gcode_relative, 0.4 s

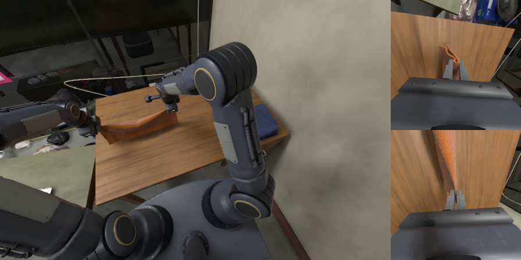R 553 -43 936, 34 2 -94, 94 6 34, 4. L 531 306 935, 34 2 -94, 94 5 34, 13. Base. Head -17 57. Camera 40 -19 1505, 51 -16 -84, -30 -96 0

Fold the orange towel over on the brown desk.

T1 G91 G1 X2.5 Y-9.3 Z-0.9 A0.1 B-0.9 C0.0 S0.0
T2 G91 G1 X3.3 Y-6.8 Z0.0 A-0.2 B-0.4 C0.5 S6.9
